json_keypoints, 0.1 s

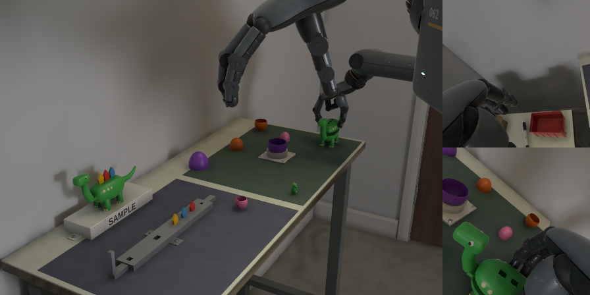R 125 -664 71, -1 1 -100, 85 -53 -1, 42, tips 18 17 124, 26 76 125, 6 75 125, -14 42 56. L 468 276 456, 0 0 -100, -100 0 0, 96, tips 17 13 122, 29 -106 123, 6 -107 125, -18 -107 121. Base. Camera 585 879 631, -7 -92 -38, -100 8 0
{"right": {"points": [126.3, -665.3, 190.6, 99.2, -647.0, 71.0, 151.5, -680.0, 70.1], "thumb": [17.5, 16.9, 123.6], "index": [26.1, 75.6, 124.7], "middle": [5.6, 75.1, 124.6], "ring": [-13.5, 42.4, 56.3]}, "left": {"points": [467.9, 275.7, 576.2, 409.9, 275.7, 456.2, 525.9, 275.7, 456.2], "thumb": [16.9, 12.7, 121.9], "index": [29.1, -106.0, 123.5], "middle": [5.6, -106.9, 124.6], "ring": [-18.0, -107.0, 121.0]}, "base": [0.0, 0.0, 0.000]}

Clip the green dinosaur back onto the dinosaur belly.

{"right": {"points": [125.8, -666.0, 189.3, 105.1, -651.4, 69.7, 144.9, -676.4, 69.0], "thumb": [18.9, 31.0, 121.6], "index": [25.2, 68.4, 123.7], "middle": [5.6, 68.0, 122.8], "ring": [-13.4, 42.4, 56.2]}, "left": {"points": [468.0, 275.6, 576.2, 410.0, 275.6, 456.2, 526.0, 275.7, 456.2]}}
